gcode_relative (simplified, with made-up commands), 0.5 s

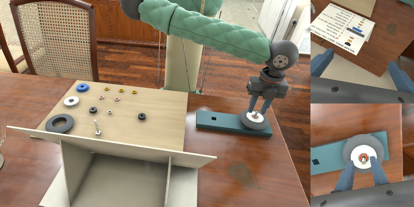R 831 202 92, 0 -1 -100, 10 99 -1, 32. L 935 77 512, 30 -33 -90, 5 94 -33, 110. Camera 1414 -125 578, -77 -5 -64, -7 100 1

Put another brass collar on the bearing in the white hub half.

T1 G91 G1 X-37.7 Y-106.1 Z17.6 A0.0 B0.0 C0.0 S35.0
T2 G91 G1 X-0.2 Y-1.0 Z0.2
